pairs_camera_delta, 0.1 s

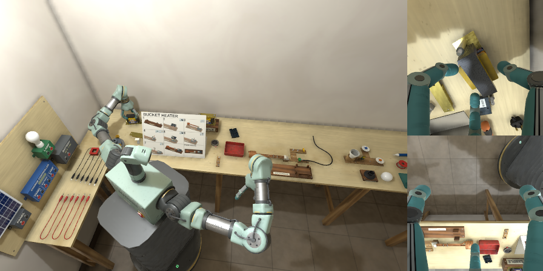R 236 273 1122, 2 64 77, -79 -46 40, 142, tips 0 -82 147, 71 41 147, -71 41 147. L -540 -149 1723, 4 62 78, -8 -78 62, 66, tips 0 47 146, 33 -19 146, -33 -19 146. Base. Camera 1300, -2 -64 -77

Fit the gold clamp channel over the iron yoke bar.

R: position x=+0 y=+0 z=+0 | L: position x=+0 y=-17 z=-31 rotation rx=+0.0 ry=+3.2 rz=+3.9 grip=-1 thumb thumb_x=+0 thumb_y=+0 thumb_z=+0 index index_x=+0 index_y=+0 index_z=+0 middle middle_x=+0 middle_y=+0 middle_z=+0 | base forward=+0 left=+0 turn_left=+0.0
